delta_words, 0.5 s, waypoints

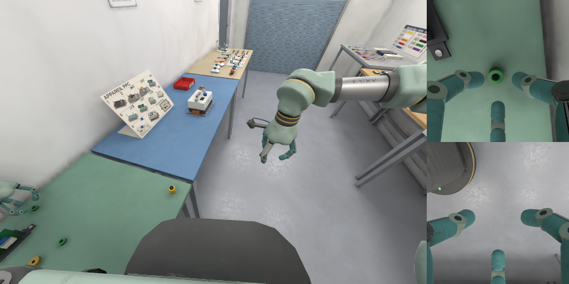R 204 393 323, 0 100 0, 75 0 66, 60, tips 0 -38 146, 33 19 146, -33 19 147. L -756 586 220, 0 100 0, -100 0 5, 38, tips 0 27 147, 23 -13 147, -23 -13 147. Base. Camera 1493, 0 72 70, 100 0 0

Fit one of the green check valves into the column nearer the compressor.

R right 0 close 1t500500500i501500500m500501500 L right 3 down 27 near 2 tipaway 0 close 6t500495500i496502500m504502500 B500500500
